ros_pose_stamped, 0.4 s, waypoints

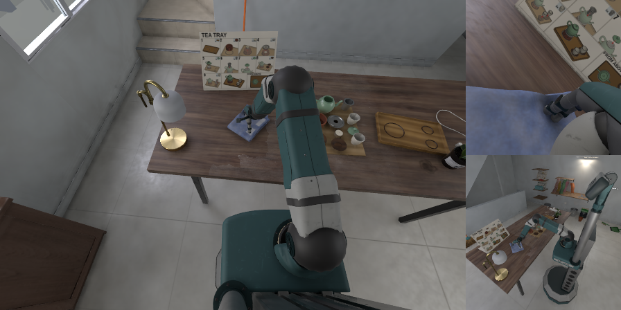R 683 95 25, -1 0 -100, 99 12 -1, 96, tips 15 -12 123, 21 107 124, 5 108 126. Base. Head 0 60. Camera 6 173 848, 50 0 -87, 0 -100 0
pose: {position: {x: 0.6834, y: 0.0947, z: 0.0246}, orientation: {x: -0.663, y: -0.749, z: 0.004, w: 0.006}}
gripper: {position: 0.0960}
thumb: {thumb_x: 0.0151, thumb_y: -0.0117, thumb_z: 0.1230}
index: {index_x: 0.0215, index_y: 0.1067, index_z: 0.1239}
middle: {middle_x: 0.0047, middle_y: 0.1081, middle_z: 0.1256}
base: {forward: 0.0000, left: 0.0000, turn_left: 0.000}
head: {pan: 0.002, tilt: 1.047}

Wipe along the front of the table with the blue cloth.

pose: {position: {x: 0.7212, y: 0.0608, z: 0.0215}, orientation: {x: -0.682, y: -0.731, z: 0.011, w: 0.012}}
thumb: {thumb_x: 0.0150, thumb_y: -0.0126, thumb_z: 0.1230}
index: {index_x: 0.0205, index_y: 0.1047, index_z: 0.1249}
middle: {middle_x: 0.0036, middle_y: 0.1043, middle_z: 0.1260}
